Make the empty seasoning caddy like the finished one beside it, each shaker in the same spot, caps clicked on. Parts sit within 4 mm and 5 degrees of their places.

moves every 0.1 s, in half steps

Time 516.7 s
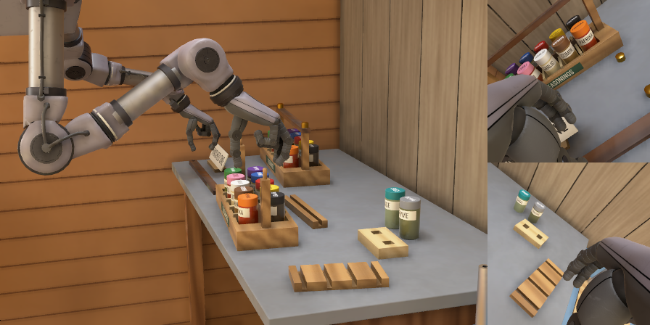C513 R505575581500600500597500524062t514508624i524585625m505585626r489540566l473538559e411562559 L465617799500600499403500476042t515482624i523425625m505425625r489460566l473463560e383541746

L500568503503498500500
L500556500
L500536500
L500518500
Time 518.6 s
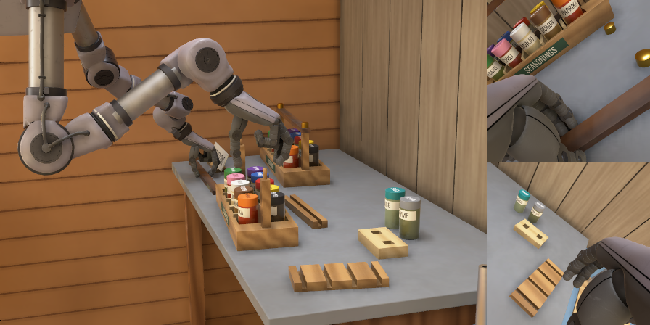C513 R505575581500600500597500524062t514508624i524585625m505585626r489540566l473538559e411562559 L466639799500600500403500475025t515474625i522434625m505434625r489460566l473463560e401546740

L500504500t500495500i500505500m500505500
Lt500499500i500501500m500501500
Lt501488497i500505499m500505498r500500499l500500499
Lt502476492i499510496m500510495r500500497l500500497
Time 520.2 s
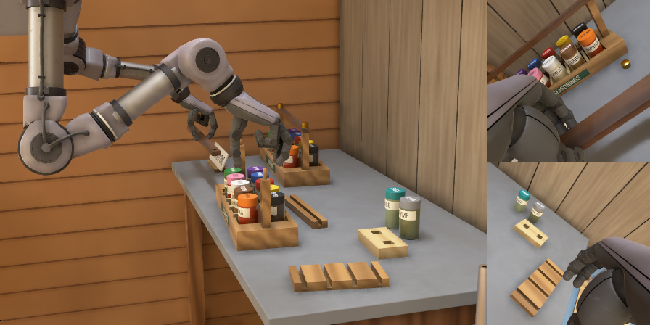C513 R505575581500600500597500524062t514508624i524585625m505585626r489540566l473538559e411562559 L466606799500600501403500475020t515471624i522436625m505436625r488458556l472461552e378538749

L501392501r500499500l500499499
L499402501
L500424500
L501450501
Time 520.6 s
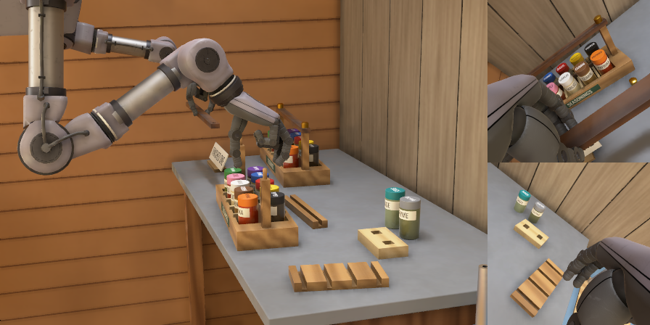C513 R505575581500600501597500524062t514508624i524585625m505585626r489540566l473538559e411562559 L466588799500600501403500475020t515471624i522436625m505436625r488457556l472460551e370522759

L501476499
hold
hold
hold
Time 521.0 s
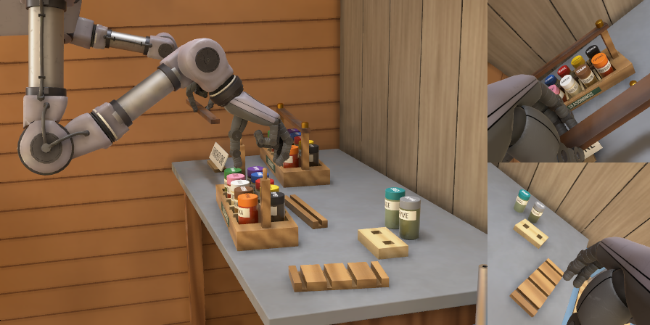C513 R505575581500600500597500524062t514508624i524585625m505585626r489540566l473538559e411562559 L466586799500600500403500475020t515471624i522436625m505436625r488457556l472460551e370518761

B500498499
B501490490
B502475476
B502462462
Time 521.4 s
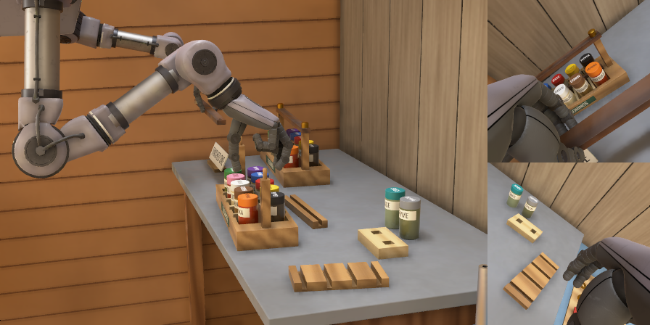C513 R505576570500600501598500519062t515508624i524585625m505585626r489540566l473538559e410562555 L475585790500600500402500479020t515471624i522436625m505436625r488457556l472460551e375518758

B502456458
L500500497 B501462464
L499496504500500500500 B501477478
hold
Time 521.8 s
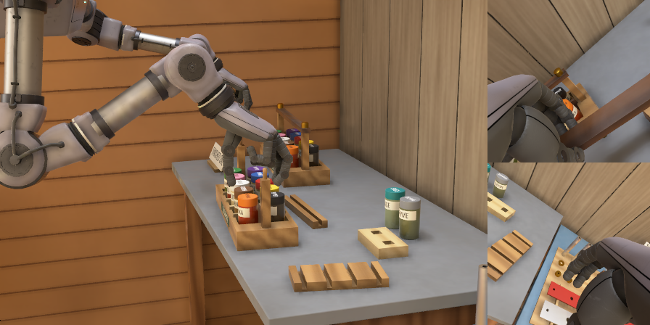C513 R503575546500600500599500510062t514508624i524585625m505585626r489540566l473538559e406562538 L493586767500600500401500488020t515471624i522436625m505436625r488457556l472460551e392518744

hold
hold
hold
hold
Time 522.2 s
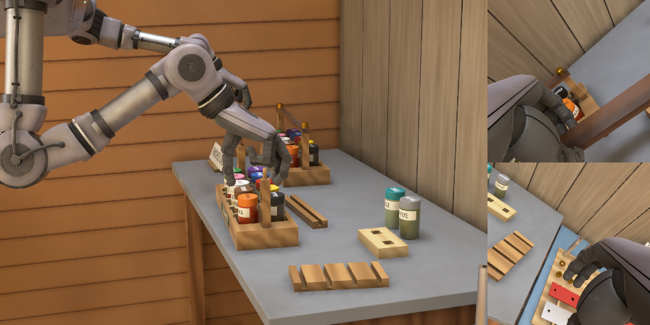C513 R503575548500600500599500511062t514508624i524585625m505585626r489540566l473538559e406562539 L492586769500600500401500488020t515471624i522436625m505436625r488457556l472460551e392518745

hold
L505500462
L510502424
L512506397500498500500
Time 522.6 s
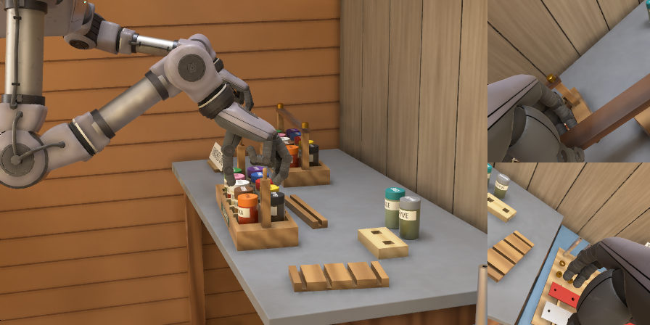C513 R503575548500600500599500511062t514508624i524585625m505585626r489540566l473538559e406562539 L494586759500600500401500488020t515471624i522436625m505436625r488457556l472460551e391521743

L513504393
L516502390
L516502390
L515504391
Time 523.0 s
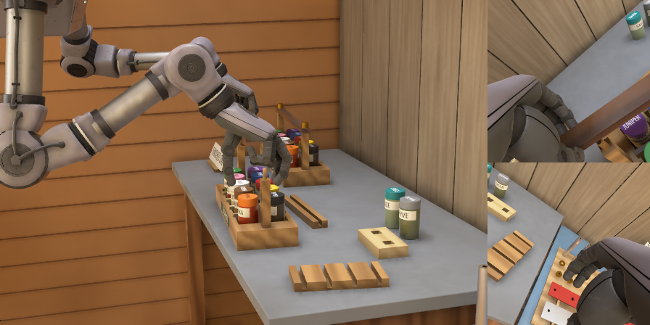C513 R503575548500600500599500511062t514508624i524585625m505585626r489540566l473538559e406562539 L497587736500600500401500487020t515471624i522436625m505436625r488457556l472460551e390538730

L515504391500498500500
L515504391
L516504390
L515504391499500501500
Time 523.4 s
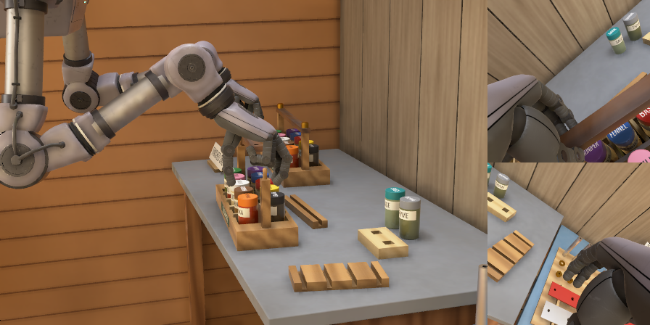C513 R503575548500600500599500511062t515508624i524585625m505585626r489540566l473538559e406562539 L500588713500600500401500486020t515471624i522436625m505436625r488457556l472460551e396557704

L513504393
L513504396500498500500
L513504407
L510506427
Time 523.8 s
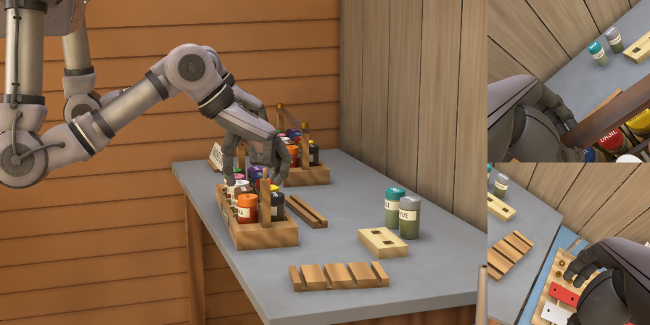C513 R503575547500600500599500511062t515508624i524585625m505585626r489540566l473538559e406562539 L502589692501600500401501485020t515471624i522436625m505436625r488457556l472460551e404565672

L508506453
L503502480
L500500494
hold
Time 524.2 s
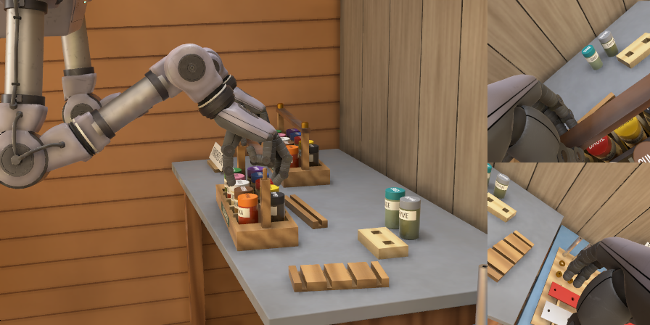C513 R503575548500600500599500511062t515508624i524585625m505585626r489540566l473538559e406562539 L503589688500600500401500485020t515471624i522436625m505436625r488457556l472460551e406565662

hold
hold
hold
L500500503
hold
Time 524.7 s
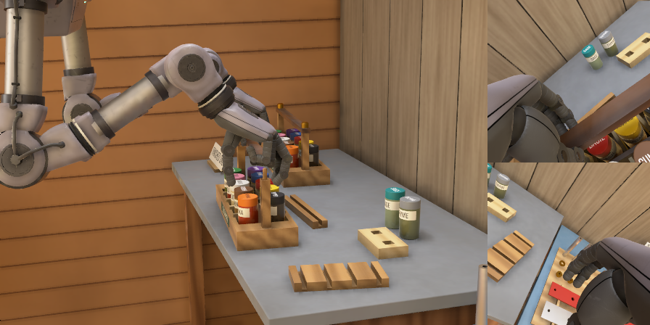C513 R503575548500600500599500511062t515508624i524585625m505585626r489540566l473538559e406562538 L503589688500600500401500485020t515471624i522436625m505436625r488457556l472460551e406565662

hold
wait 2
L500500500
L499502499
L499506499
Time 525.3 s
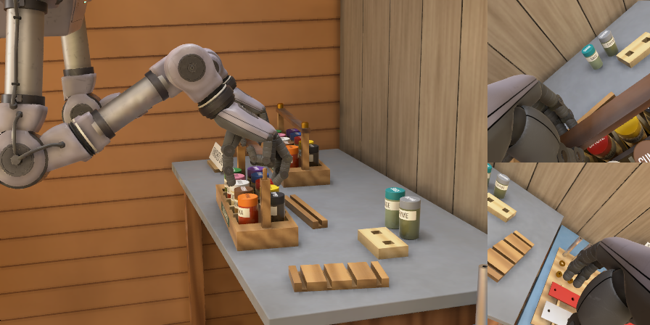C513 R503575548500600500599500511062t515508624i524585625m505585626r489540566l473538559e406562538 L503589688500600500401500485020t515471624i522436625m505436625r488457556l472460551e405565662

L500510500
L500510500
L500510500t505471489i499517494
L500510500
